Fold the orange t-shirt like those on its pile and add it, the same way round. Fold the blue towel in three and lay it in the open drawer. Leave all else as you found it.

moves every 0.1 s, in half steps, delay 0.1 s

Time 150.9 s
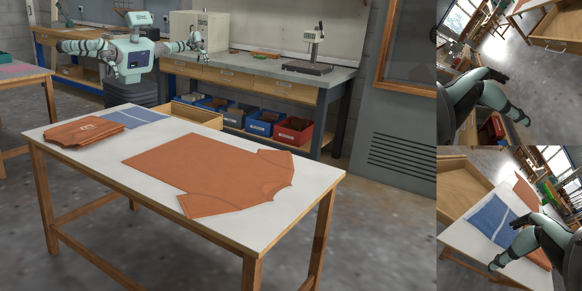C524 R346640838500600500570500429081t513490603i518589604m503590605e257605873 L481642971499600500430500571081t513510603i518411604m503410605e452623999

B500527500
B500520500
B500513500
B500506500
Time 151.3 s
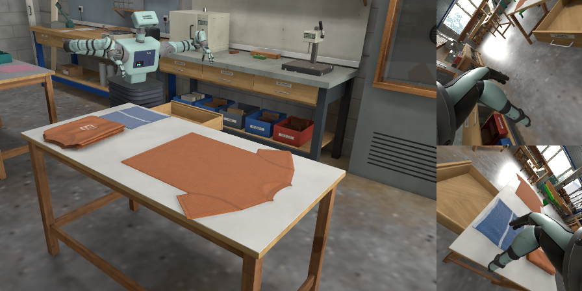C524 R354640845500600500570500428081t513490603i518589604m503590605e265605882 L489642978499600500430500571081t513510603i518411604m503410605e461622999

B500503497
B500506491
B500512484
B500518477
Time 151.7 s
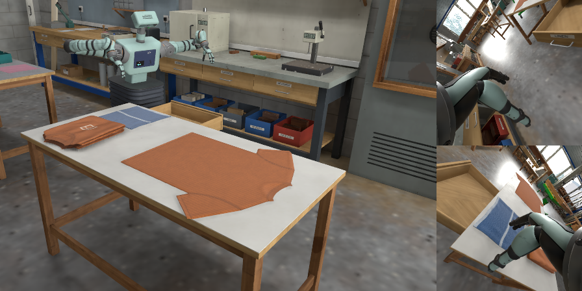C524 R352641846500600500569500427081t513490603i518589604m503590605e266605885 L489641977500600500431500573081t513510603i518411604m503410605e464623999

B501524470
B502530463
B502534456
B502539450
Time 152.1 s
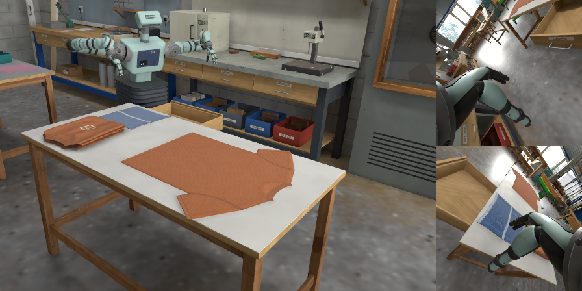C524 R347641855500600500561500421081t513490603i518589604m503590605e265605899 L497641971500600500439500579081t513510603i518411604m503410605e478623999

B502544445
B503548439
B504551434
B504555430
